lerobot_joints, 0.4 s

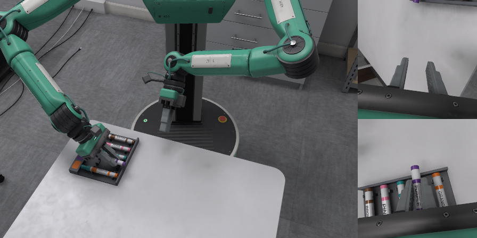R joints 44 61 -71 101 -86 42 -44, 545 -253 49, 20 60 -77, 93 -37 -5, 13. L joints 81 6 -117 116 21 -83 18, 478 -87 127, 71 -21 -68, -63 25 -74, 32. Torso joints 656. Base. Camera 1247 -63 1026, -67 2 -74, 2 100 0
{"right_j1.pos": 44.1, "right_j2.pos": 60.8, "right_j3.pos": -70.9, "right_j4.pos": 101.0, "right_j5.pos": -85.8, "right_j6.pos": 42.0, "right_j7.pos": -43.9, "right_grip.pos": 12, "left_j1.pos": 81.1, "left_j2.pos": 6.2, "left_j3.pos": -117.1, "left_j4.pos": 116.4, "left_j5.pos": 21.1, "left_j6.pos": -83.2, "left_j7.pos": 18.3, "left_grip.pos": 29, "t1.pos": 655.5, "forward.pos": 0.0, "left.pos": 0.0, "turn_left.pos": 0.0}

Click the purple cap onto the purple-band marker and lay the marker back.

{"right_j1.pos": 42.6, "right_j2.pos": 61.2, "right_j3.pos": -72.3, "right_j4.pos": 98.3, "right_j5.pos": -82.6, "right_j6.pos": 39.2, "right_j7.pos": -53.7, "right_grip.pos": 0, "left_j1.pos": 81.1, "left_j2.pos": 6.2, "left_j3.pos": -117.1, "left_j4.pos": 116.4, "left_j5.pos": 21.1, "left_j6.pos": -83.2, "left_j7.pos": 18.3, "left_grip.pos": 29, "t1.pos": 655.7, "forward.pos": 0.0, "left.pos": -0.1, "turn_left.pos": 0.0}
